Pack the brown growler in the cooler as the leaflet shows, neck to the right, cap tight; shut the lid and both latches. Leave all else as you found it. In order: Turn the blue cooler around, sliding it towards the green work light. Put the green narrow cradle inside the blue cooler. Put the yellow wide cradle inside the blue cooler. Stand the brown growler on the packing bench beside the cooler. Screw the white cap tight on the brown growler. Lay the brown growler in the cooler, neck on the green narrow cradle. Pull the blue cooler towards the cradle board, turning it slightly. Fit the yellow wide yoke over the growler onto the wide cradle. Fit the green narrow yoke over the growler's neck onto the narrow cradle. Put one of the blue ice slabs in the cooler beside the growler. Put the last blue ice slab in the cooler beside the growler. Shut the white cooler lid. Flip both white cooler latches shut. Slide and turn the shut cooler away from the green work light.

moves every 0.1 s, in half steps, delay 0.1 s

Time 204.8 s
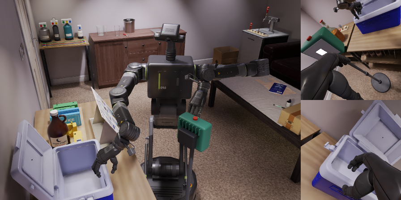C530 R452712454492600498406492467045t515517624i524578626m506577625r490540566l478539559e460664542 L559684534500600500552500585096t515512623i521394624m504394625r487393622l472396602e649630570

R498532500
R498526501
R498514501
hold
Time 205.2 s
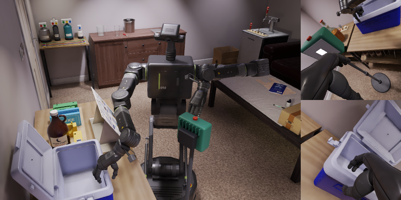C530 R451718454492600497406492467046t515516624i524578626m506577625r490541566l479539560e462667542 L559684534500600500552500585096t515512623i521394624m504394625r487393622l472396602e649630570

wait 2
Rt500506500i500494500m500494500
Rt500511500i500488500m500489500
Rt500512500i500487500m500488500
Rt500511500i500488500m500489500
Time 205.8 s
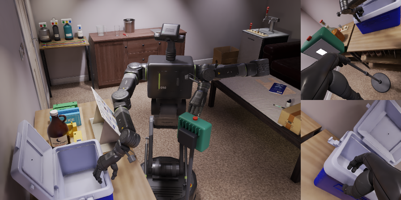C530 R451718454492600497406492467027t515525624i524567626m506568625r490541566l479539560e462667542 L559684534500600500552500585096t515512623i521394624m504394625r487393622l472396602e649630570

Rt500505500i500494500m500495500
Rt500501499i500498499m500499499
Rt501509497i499496498m500497498r500500498l500500498
Rt502517494i498492497m499493496r500500497
Rt502525491i498489496m499490495l501500497
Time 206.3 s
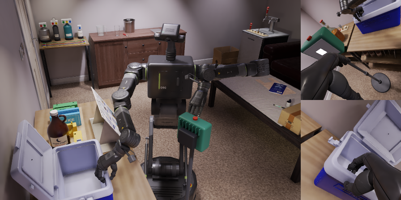C530 R451718454492600497406492467018t515528624i524561625m506562624r490541565l479539559e462667542 L559684534500600500552500585096t515512623i521394624m504394625r487393622l472396602e649630570

Rt503526491i498488496m499490496r500500497l501500497
R503496505500498502500t503527490i498487495m500488495r500500497
R511496507500496502500i498486495l500500498
R526498513500492500500t502524491i498486495r500500497l500500498
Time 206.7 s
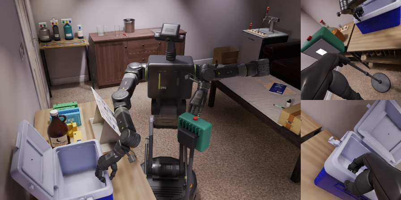C530 R452718454492600497406491466015t515531624i523561625m506561624r490540562l479539556e461667542 L559684534500600500552500585096t515512623i521394624m504394625r487393622l472396602e649630570

R547498518500486500500t502522492i498487495m499489495l500500498
R567498521500482500500t501519493i498487495r500500497l500501498
R579498522500478498500t501517494i499487496m499489496r499501497l500501498e484500504
R582498525500478498500t501516495i499487496m499489496e486500505
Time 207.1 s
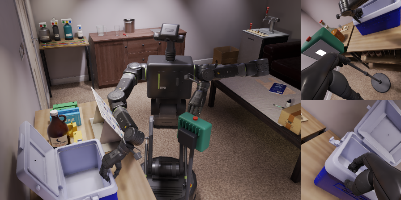C530 R459718457491600496410490458015t515532623i523562625m506562625r491540559l479540553e456668544 L558684534500600500552500585096t515512623i521394624m504394625r487393622l472396602e649630570

R580498528500476498500t501515495m500490496l500501499e484500504
R571498536500474498500r500501499l500501499
R561498546500470498500t501514496i498488496
R550498556500468498500t500513496m499490496r500501499l500501499
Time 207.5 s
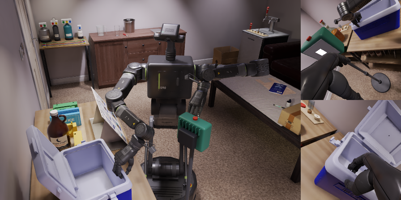C530 R474718464492600495419491442015t516532623i524563626m507562625r490542557l478541551e450668545 L558684534500600500552500585096t515512623i521394624m504394625r487393622l472396602e649630570

R540498564500466498500t500514496r500501499
R531498567500466498500
R520498567502466500500e441498529
R515500565502466500500e445496530
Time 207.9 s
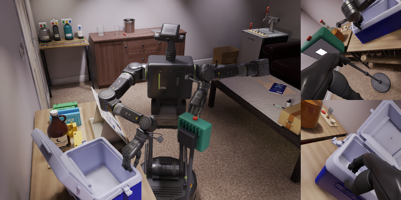C530 R480718475494600493432491427015t517531624i524563626m506561625r490542556l478542551e439669550 L559684534500600500552500585096t515512623i521394624m504394625r487393622l472396602e649630570

R515500564502466500500t497514496m500492497r500501500e450496529
R521500563500466498500
R532500562500468498500
R543500560502470500500t495512496i499489497m499493497
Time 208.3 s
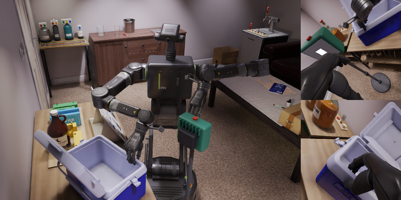C530 R483718486496600492451491413015t518532624i523564626m507561625r490543556l478542551e430669556 L558684534500600500552500585096t515512623i521394624m504394625r487393622l472396602e649630570

R549500560502470500500t495511496
R546500563502468500500t494511496
R536500569500468498500t494510497i499487496e477498519
R523500572500468500500i499485495e467492525
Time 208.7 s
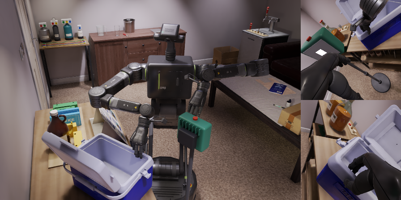C530 R491718498497600491469491405015t518532624i523565626m506561625r490543556l478542551e426669558 L558684534500600500552500585096t515512623i521394624m504394625r487393622l472396602e649630570

R513500571502468500500t494511497i499487496
R501500568502470500500
R494500566502474499500
R487500561500476500500
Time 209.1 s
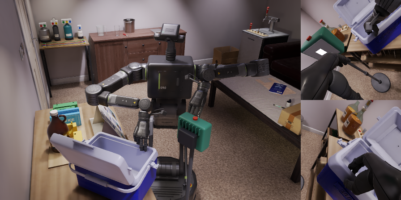C530 R492718513499600491490491401016t518532624i524565626m506560625r490543556l478542551e419668565 L559684534500600500552500585096t515512623i521394624m504394625r487393622l472396602e649630570

R486500556500478500500t492510496i499488496m500495497
R486500548502482500500
R489500536502486500500i499489497
R495500521500490500500t492512496i498486495
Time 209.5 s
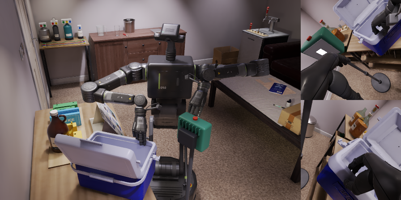C530 R490718522500600491502491400016t517531624i524564626m506560624r490543556l478542551e413668572 L558684534500600500552500585096t515512623i521394624m504394625r487393622l472396602e649630570

R497500512t492514496i498485495m500494498
Rt493514495m500494497
R500500502t493515495i498485495
hold
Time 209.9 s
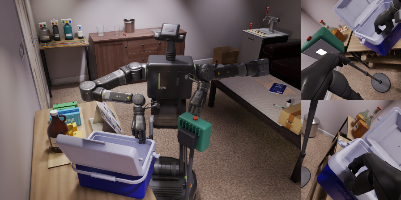C530 R489718523500600491503491400016t516531624i524564626m506559624r490543556l478542551e412668573 L558684534500600500552500585096t515512623i521394624m504394625r487393622l472396602e649630570

hold
Lr500502500
Li501500500m501500500r500520501l501508504
Li502500500r501552487l503537506
Li502500500m502500500r502562457l507561486
Lr502542447l506554460
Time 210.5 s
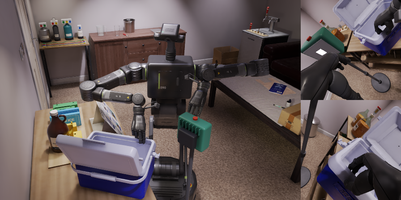C530 R489718523501600491503491400016t516531624i524564626m506560624r490543556l478542551e412668573 L558684534500600500552500585096t515512623i522395624m505394625r488432617l474420609e649630570

Lr502514461l505527456
Lr501502487l501504474
Lr500500498l500500491
Rt494511497i499489497m500496499 Lt500498501i501506501m500503500r500500497l500499494
